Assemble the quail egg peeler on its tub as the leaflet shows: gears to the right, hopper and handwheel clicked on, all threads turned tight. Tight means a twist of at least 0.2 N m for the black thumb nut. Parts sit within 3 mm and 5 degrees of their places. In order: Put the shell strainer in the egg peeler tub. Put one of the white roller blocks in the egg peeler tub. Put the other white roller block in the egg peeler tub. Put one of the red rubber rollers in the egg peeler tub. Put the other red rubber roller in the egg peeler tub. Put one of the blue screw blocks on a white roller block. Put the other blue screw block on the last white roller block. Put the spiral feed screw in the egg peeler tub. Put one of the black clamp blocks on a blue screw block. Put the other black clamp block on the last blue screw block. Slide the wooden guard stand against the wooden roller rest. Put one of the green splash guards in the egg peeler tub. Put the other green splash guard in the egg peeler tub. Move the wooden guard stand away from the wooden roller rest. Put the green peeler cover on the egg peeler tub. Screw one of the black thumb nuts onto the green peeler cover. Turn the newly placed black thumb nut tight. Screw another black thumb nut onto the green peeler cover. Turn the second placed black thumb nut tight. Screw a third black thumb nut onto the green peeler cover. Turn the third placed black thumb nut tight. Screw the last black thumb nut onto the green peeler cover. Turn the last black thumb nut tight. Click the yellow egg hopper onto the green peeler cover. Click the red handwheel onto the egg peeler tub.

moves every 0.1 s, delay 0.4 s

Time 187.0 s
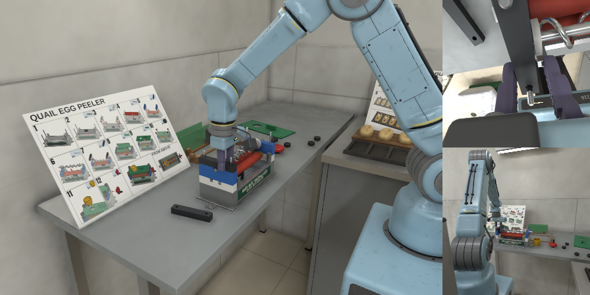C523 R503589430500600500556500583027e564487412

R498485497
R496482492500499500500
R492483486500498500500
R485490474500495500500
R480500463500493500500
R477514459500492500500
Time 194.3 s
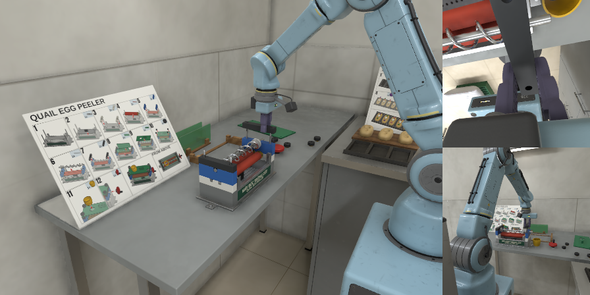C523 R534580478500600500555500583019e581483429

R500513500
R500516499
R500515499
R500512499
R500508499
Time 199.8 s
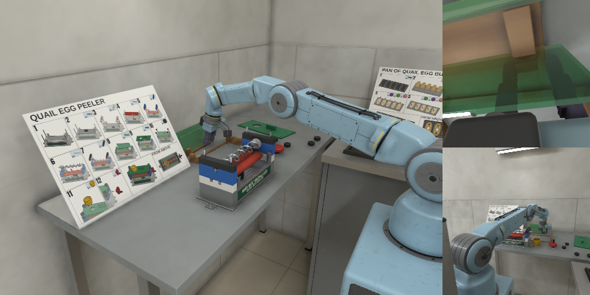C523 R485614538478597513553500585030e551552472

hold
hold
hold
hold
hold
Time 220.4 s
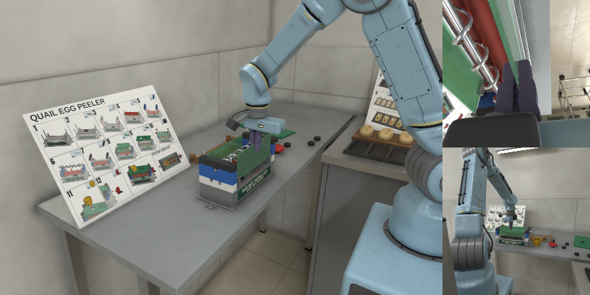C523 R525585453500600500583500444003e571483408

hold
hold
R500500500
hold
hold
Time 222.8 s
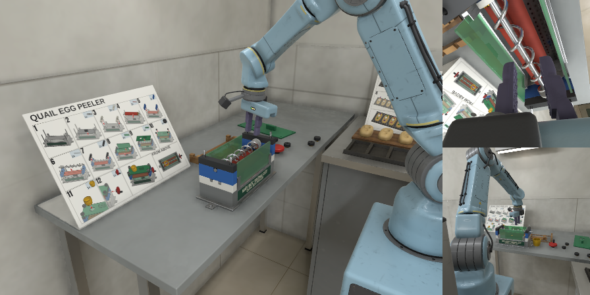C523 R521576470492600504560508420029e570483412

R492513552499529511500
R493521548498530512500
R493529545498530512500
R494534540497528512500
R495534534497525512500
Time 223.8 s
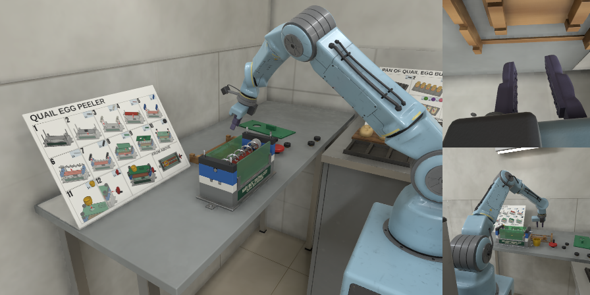C523 R513591522468592520455504411029e552507440

hold
R500500500
R501501500
R505507500
R509515501
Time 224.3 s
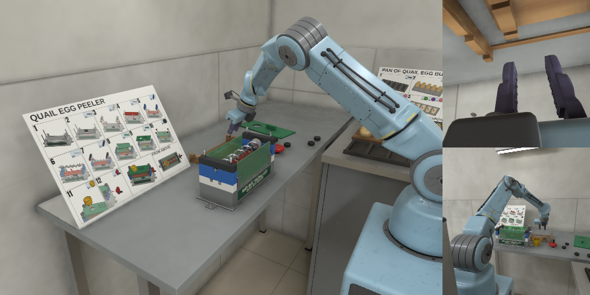C523 R512596526465591523444500417029e550513445

R513523502
R514527503
R509526503
R503522503
R497517503
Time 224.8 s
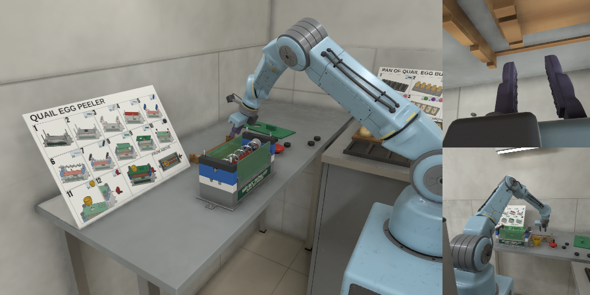C523 R515601527465591523444500417029e551513446

R496513503
R497507502
R498502500
hold
R500500499
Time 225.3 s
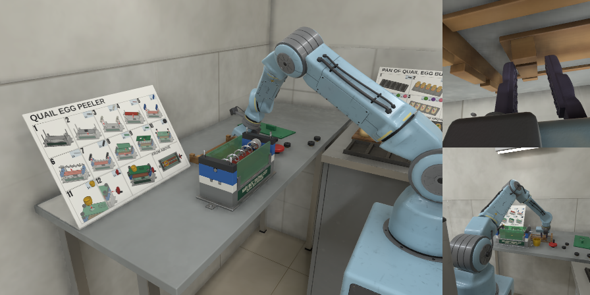C523 R517613528465591523444500417029e551518451

R500500500500501500471
hold
R500500500
hold
hold
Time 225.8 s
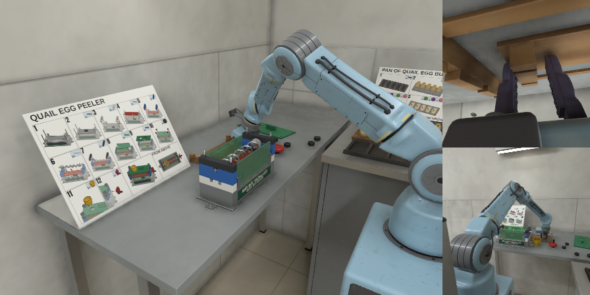C523 R517614528465591523444500417029e550520452

hold
hold
hold
R500490500
R499480500
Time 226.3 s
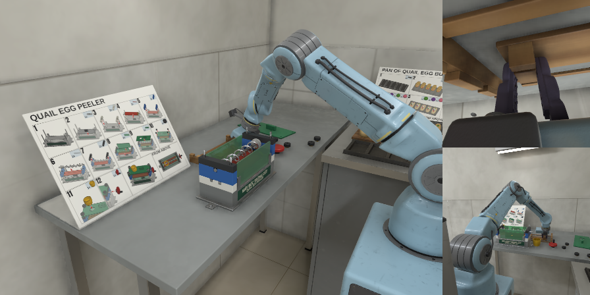C523 R517614528465591524443500418019e550520452

R496474501
R490476504500499500500
R478484512
R467493518500499500500
R459499522
R457499522500499501500
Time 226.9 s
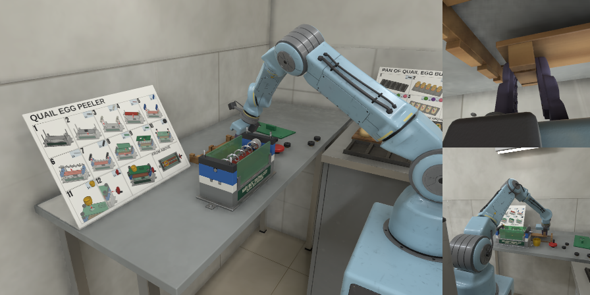C523 R515606529465591524444500417019e550517450

R461500520500498501500
R466501518
R470502516501499501500
R476502513
R483502509
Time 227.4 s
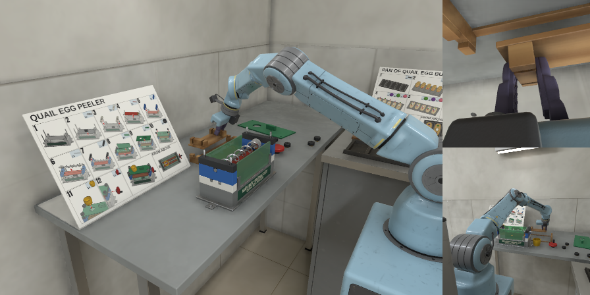C523 R496603539465591523445500416019e545530454

R492500505
hold
hold
R499501500
R498508501
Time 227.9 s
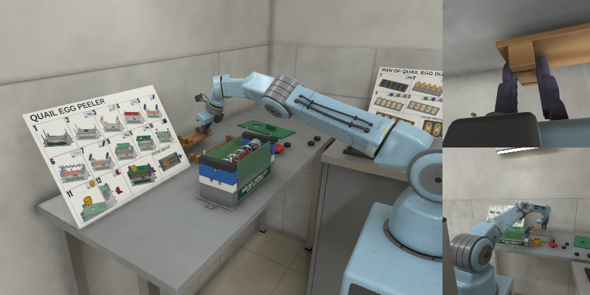C523 R483604545465591523446500416019e545549465

R498516502
R499519502500499500500
R499518501
R500514500
R500509500
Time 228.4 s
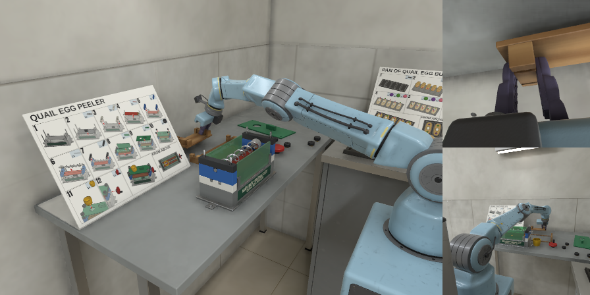C523 R482606546464591523446500416019e546552466

R500503500
hold
R501500500
hold
hold
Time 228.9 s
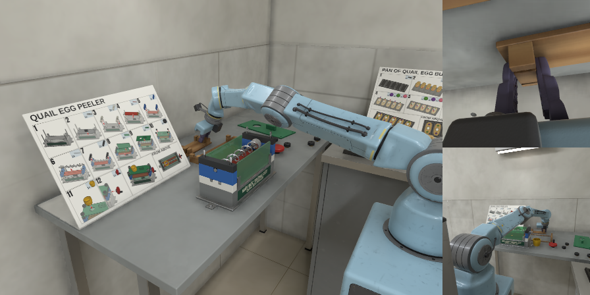C523 R482614546464591523447500415019e546557467

R500500500500500500510
R500500500500500500509
hold
hold
hold
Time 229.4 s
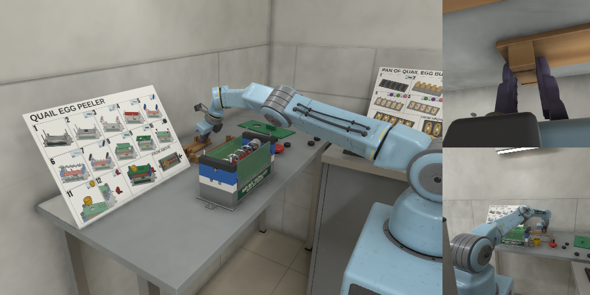C523 R482614546464591523447500415019e545557467

hold
R503493499
R507485498
R513478498
R520477501500501500500
R531481510500503501500
R540489519500504501493
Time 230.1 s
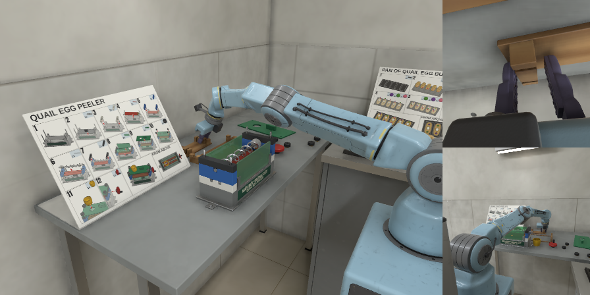C523 R483613546464591523447500415028e545555467

R546494526501505501500
R548494527501505501500
R548493526501505501500
R549493527501505501500
R548494527501505501500
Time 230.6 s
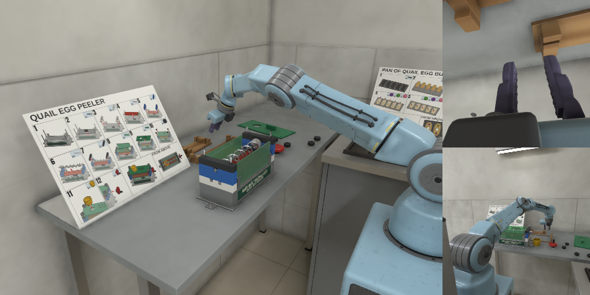C523 R496603550464590524444500417026e548541465

R548494527501505501500e522498516
R548493527501505502500e523500516
R548493527502504502500
R546494526501504501500
R541494523501504501500
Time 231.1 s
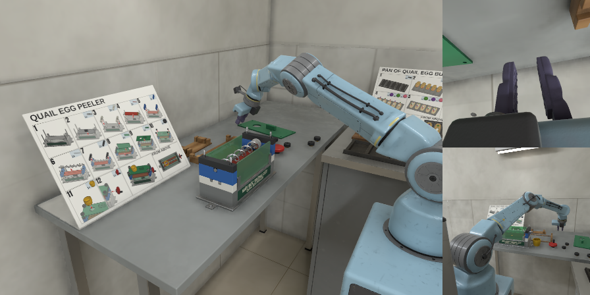C523 R522600565464589530437500423021e560535473

R530496517501503501500
R520498511501502501500
R509499506
R503500502
hold
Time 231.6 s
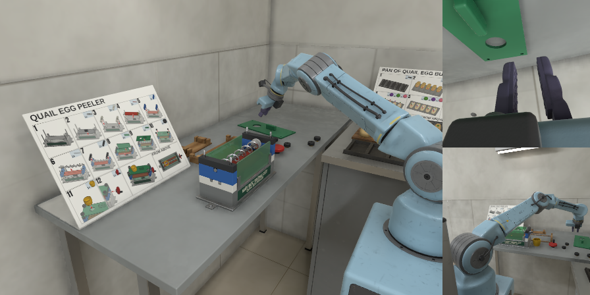C523 R547596579465587534430500428021e574536482

hold
hold
hold
R504508500
R508517501
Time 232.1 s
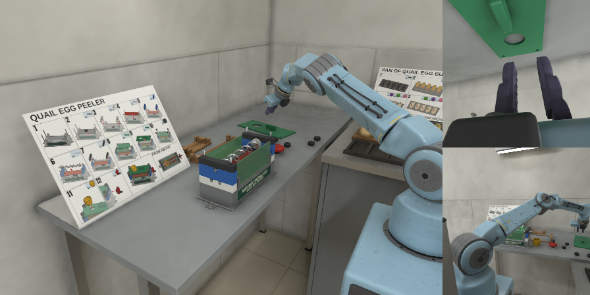C523 R552595582464586536429500429021e577537484

R511525502
R511528503
R506526504
R502522505
R497516506
R495513505
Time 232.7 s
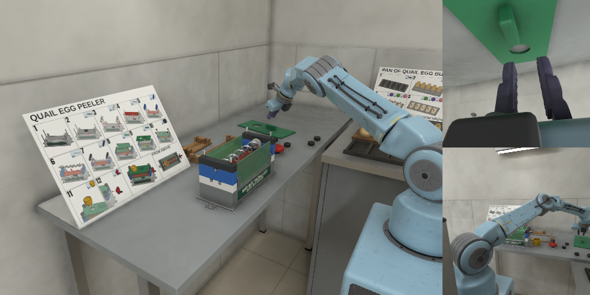C523 R555602583465586536429500429021e578539485

R496507502
R498502499
R499499499
hold
R500500500500500500479
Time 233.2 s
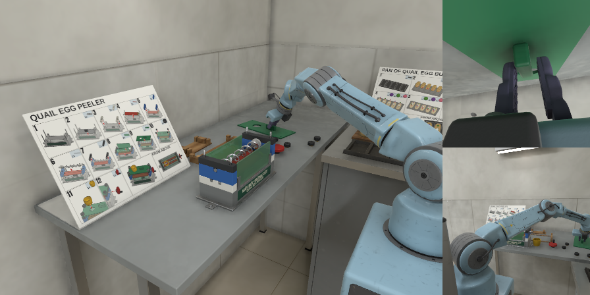C523 R556613585464586536429500429021e579547489

hold
hold
hold
hold
hold
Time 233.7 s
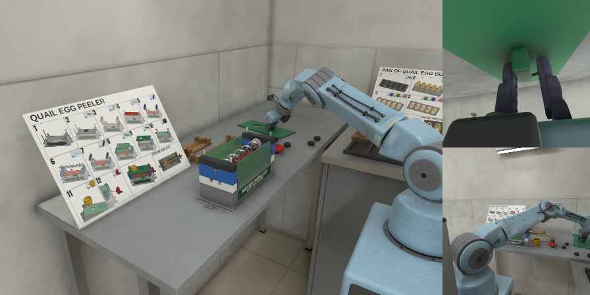C523 R555613585464586536429500429018e579548488

hold
hold
R500490500
R499478498500499499500
R497469491499495499500
R494467483499491498500
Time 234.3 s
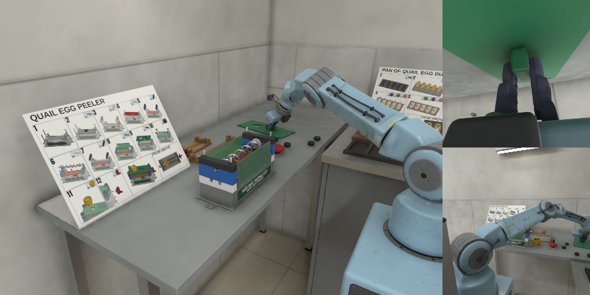C523 R555613585464586536429500429013e579547488

R491463472499486496500
R487461463498481495500
R486460458498479495500
R486461457498478494500
R485463455497478495500
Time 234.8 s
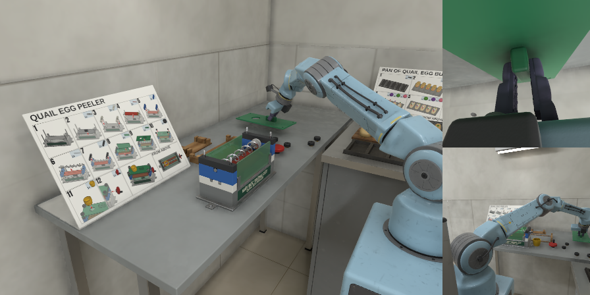C523 R554600580464588531436501423013e578539485

R484468453497478495500
R484473451498477496500
R482478448498476497500
R482483445497476498500
R481489444497477499500
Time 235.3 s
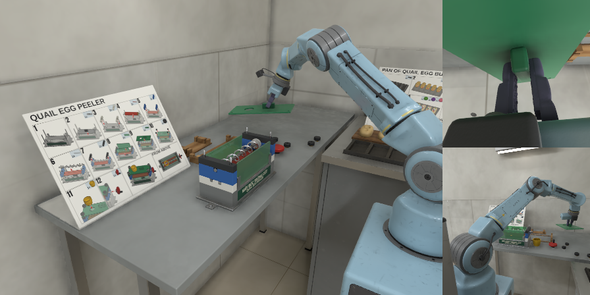C523 R546580557463592514472503404013e575518472

R481494444497477500500
R481498444497478501500e497480473
R481501443497478501500e498482474
R480502442497478502500
R481502443497478503500
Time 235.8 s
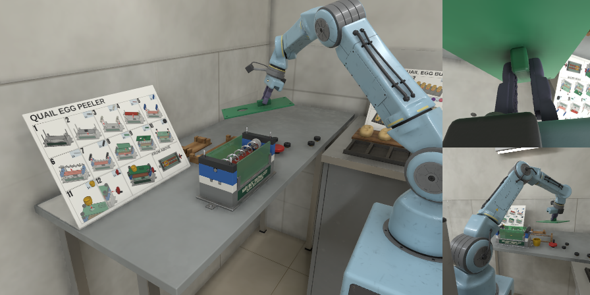C523 R537570528465594495515500401013e575501456

R481502444497478504500
R480503442497477504500
R482504444497478505500
R483505448497480505500
R485504453497482505500
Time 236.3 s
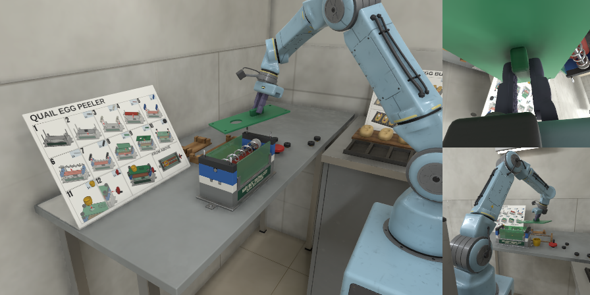C523 R527571498468592477553497415013e575491443

R488503465497487504500
R493501478498492502500
R497500490499496501500
R499500497
hold
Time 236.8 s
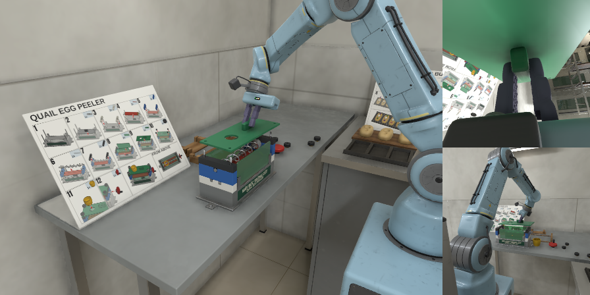C523 R519573470471587461580500440013e576487434

hold
R500504500
R499508501499500501500
R499509501
R500508501
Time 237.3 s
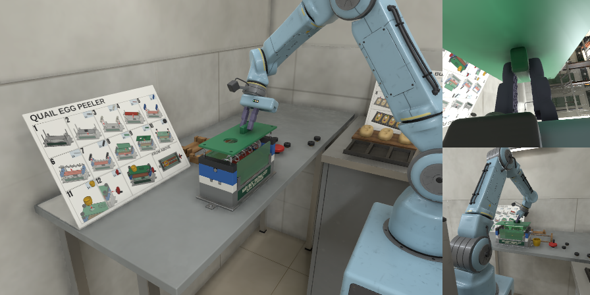C523 R517574466472587459583500445013e576486433

hold
R500501500
hold
hold
R500505500
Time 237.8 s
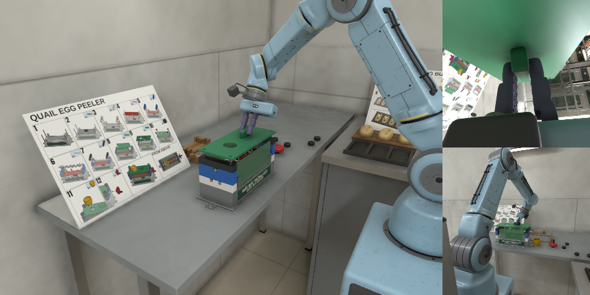C523 R517578466471586458583500444013e574488434

R500510500
R500510500
R500507500
hold
hold
R500502500500500500510
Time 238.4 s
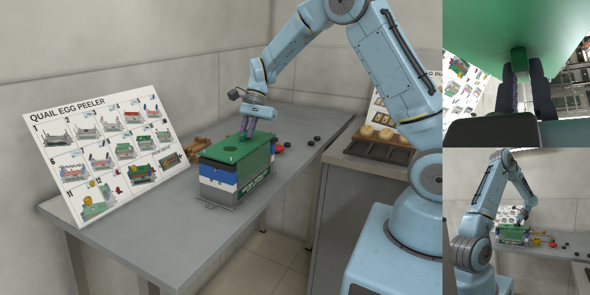C523 R517580466471586458583500445013e573489435

R500502500500500500507
hold
hold
hold
hold
R501493503
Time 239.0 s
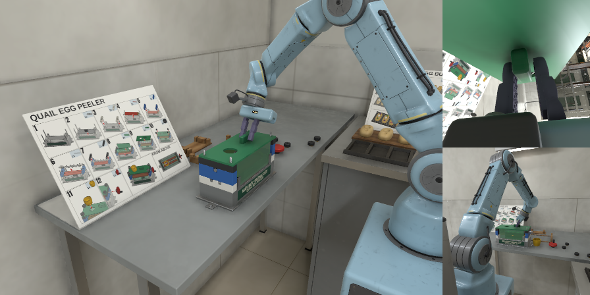C523 R517582466472586458583500444020e573489436

R504487508501499501500
R511484514503494502500
R518485518505487503500
R525492522508479506500
R529498524511474508514
R531500524512471508500
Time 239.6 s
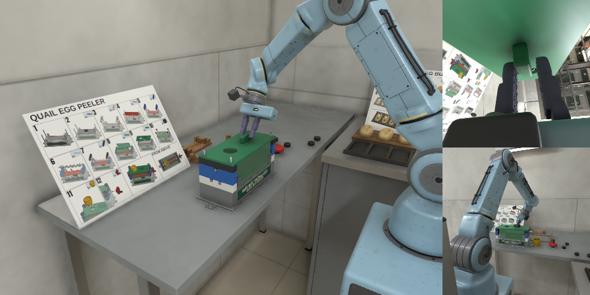C523 R518579468471586458583501445020e574489436

R531500524512470508500
R530501524512471508500
R531501525512470508500
R531500524511470507500
R531500524511470506500
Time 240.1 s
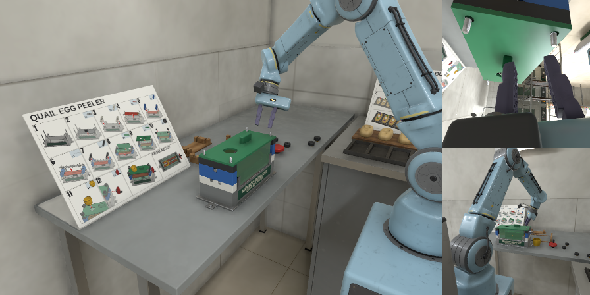C523 R531575480477590462597518483034e582487440

R531501524510469506500
R531501524510469506500
R531501525510469505500
R530501524509469504500
R530503524509469504500
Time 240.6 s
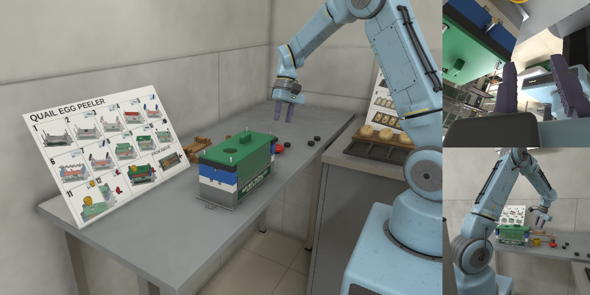C523 R548575493482594470586529542034e591486446

R530505524509469504500
R529507523508468503500
R527511521507468502500
R527515521507468502500
R526516521507468501500
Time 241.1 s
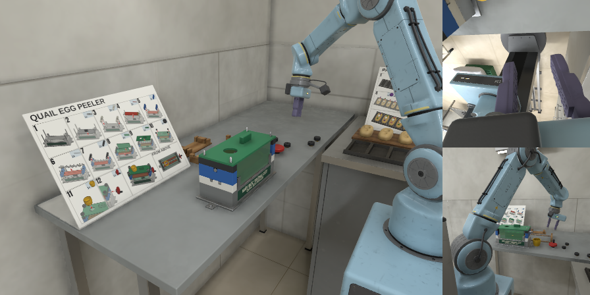C523 R564576507488597478544525586034e599488452

R525519520507468500500
R524523519506468500500
R524524519506468500500
R524524519506468500500
R522523518506469500500
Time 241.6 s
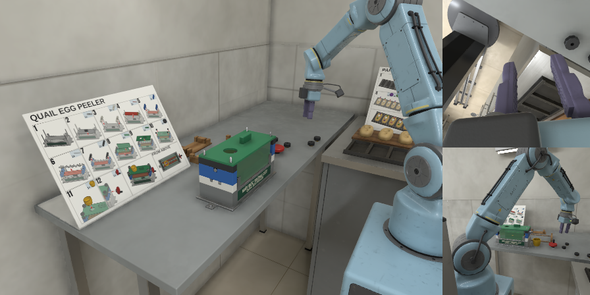C523 R579583519494599486485513598034e607491459

R520521516505472500500
R515516513504479500500
R510511508503487500500
R504505504502493499500
R501501501
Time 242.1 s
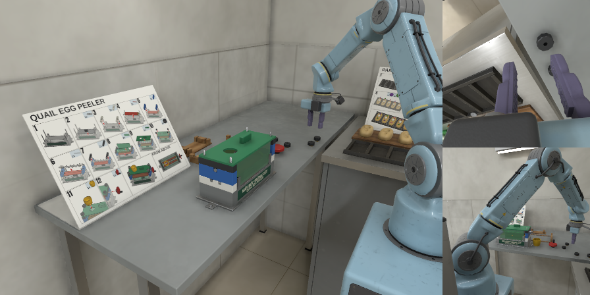C523 R592595529499600496431502573034e615498467

R500500500500500500500
hold
R500501500
R496506503
R493511507
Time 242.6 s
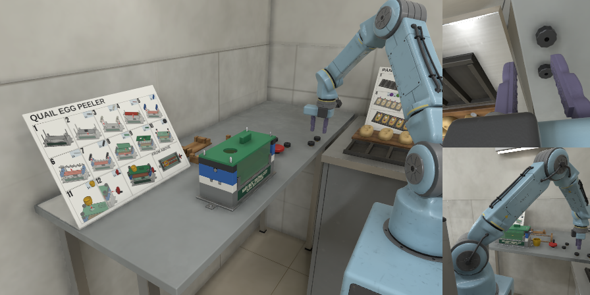C523 R597601533500600500416500555034e618501471

R491517509
R490520508
R493520505
R496519503
R498515502
